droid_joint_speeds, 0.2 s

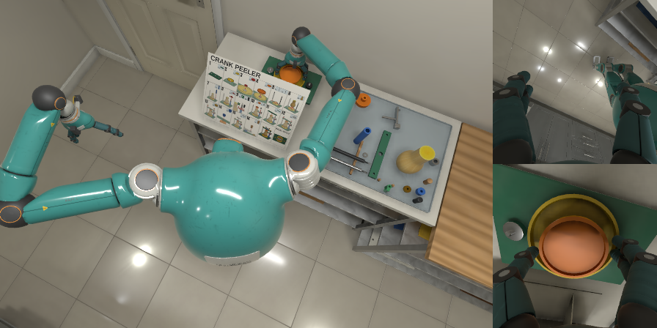R joints 86 59 -77 68 95 -81 129, 577 -323 54, 1 1 -100, -23 -97 -1, 110, tips 0 -65 145, 12 63 147, -12 63 146. L joints 106 127 -71 127 -60 104 -63, 232 430 278, 0 0 -100, 0 -100 0, 126, tips 0 75 145, 12 -74 147, -12 -74 147. Torso joints 476. Base. Camera -183 -46 1131, 30 -3 -95, -9 -100 0

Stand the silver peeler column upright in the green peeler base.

[0.02, 0.01, 0.01, 0.01, 0.01, -0.03, 0.00, 0.12, 0.000, 0.000, 0.000, 0.000, 0.000, 0.000, 0.000, 0.000, 0.000, 0.00, 0.00, 0.00, 0.00, 0.00, 0.00, 0.00, 0.00, 0.000, 0.000, 0.000, 0.000, 0.000, 0.000, 0.000, 0.000, 0.000, 0.000, 0.000, 0.000, 0.00]
